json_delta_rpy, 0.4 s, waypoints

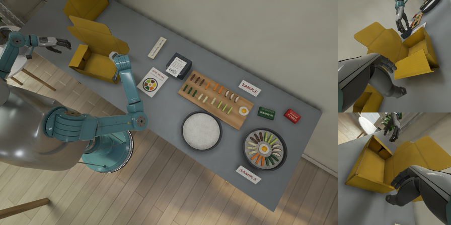R 488 -175 136, 24 2 -97, 46 88 13, 30, tips 15 24 124, 21 69 126, 4 69 125. L 480 201 123, 23 -20 -95, -50 81 -29, 60, tips 15 -9 124, 21 -84 126, 4 -84 125. Base. Camera 63 -655 1066, 24 12 -96, 31 -95 -5

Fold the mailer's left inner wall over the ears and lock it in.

{"right": {"position": {"x": 9.2, "y": 23.9, "z": -5.6}, "rotation": {"roll": -2.6, "pitch": -4.4, "yaw": 16.2}, "thumb": {"thumb_x": 0.2, "thumb_y": -0.2, "thumb_z": 0.2}, "index": {"index_x": 0.0, "index_y": -0.3, "index_z": 0.1}, "middle": {"middle_x": 0.0, "middle_y": -0.1, "middle_z": 0.0}}, "left": {"position": {"x": 6.7, "y": -15.5, "z": -10.3}, "rotation": {"roll": -1.1, "pitch": -6.3, "yaw": -15.0}, "grip": 0.63, "thumb": {"thumb_x": 0.1, "thumb_y": 0.3, "thumb_z": 0.0}, "index": {"index_x": -0.1, "index_y": -0.1, "index_z": 0.0}, "middle": {"middle_x": 0.0, "middle_y": -0.2, "middle_z": 0.0}}, "base": {"forward": -0.1, "left": -0.6, "turn_left": 0.0}}
